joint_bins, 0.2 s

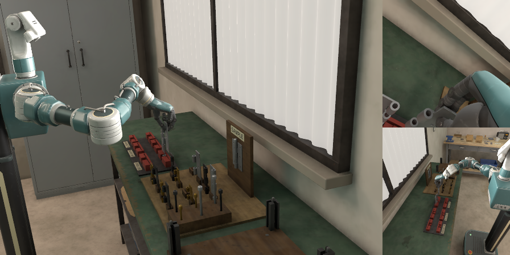R joints 81 52 -76 120 50 -83 69, 547 -129 960, 7 0 -100, 100 -4 7, 0, tips 15 39 124, 24 52 125, 6 53 125, -10 43 56, -22 42 51. Torso joints 631. Base. Camera 187 -1647 1490, 28 90 -33, 95 -31 -6

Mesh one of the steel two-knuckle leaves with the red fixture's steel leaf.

127 122 119 127 120 130 137 0 128 128 128 128 128 128 128 128 128 128 128 128 128 128 128 127 128 128 128
